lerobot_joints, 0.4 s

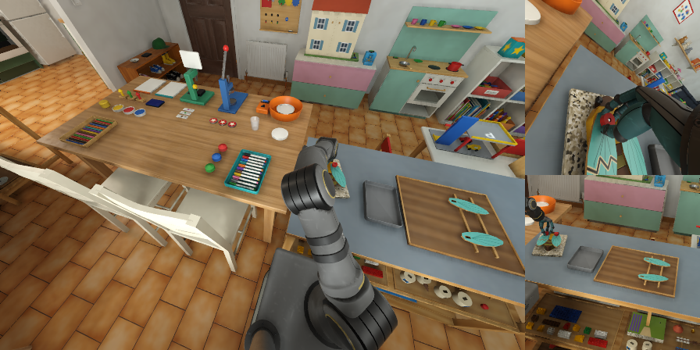R joints -52 52 -53 91 32 26 21, 595 83 58, -1 1 -100, 91 -41 -1, 12, tips 10 26 104, 24 48 105, 3 52 105. Torso joints 488. Base. Camera 9 184 671, 57 19 -80, 32 -95 0
{"j1.pos": -52.4, "j2.pos": 51.6, "j3.pos": -53.3, "j4.pos": 91.1, "j5.pos": 32.0, "j6.pos": 26.2, "j7.pos": 20.7, "grip.pos": 14, "thumb_x.pos": 9.7, "thumb_y.pos": 25.8, "thumb_z.pos": 103.8, "index_x.pos": 23.9, "index_y.pos": 48.1, "index_z.pos": 105.0, "middle_x.pos": 3.2, "middle_y.pos": 51.7, "middle_z.pos": 104.5, "t1.pos": 487.6, "forward.pos": 0.0, "left.pos": 0.0, "turn_left.pos": 0.0}

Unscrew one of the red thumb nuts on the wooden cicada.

{"j1.pos": -5.5, "j2.pos": 36.4, "j3.pos": -1.3, "j4.pos": 93.3, "j5.pos": 34.1, "j6.pos": 17.6, "j7.pos": -44.7, "grip.pos": 0, "thumb_x.pos": 17.7, "thumb_y.pos": 54.1, "thumb_z.pos": 91.7, "index_x.pos": 16.3, "index_y.pos": 29.1, "index_z.pos": 96.0, "middle_x.pos": 3.7, "middle_y.pos": 43.0, "middle_z.pos": 101.0, "t1.pos": 487.2, "forward.pos": 0.0, "left.pos": -0.1, "turn_left.pos": 0.0}
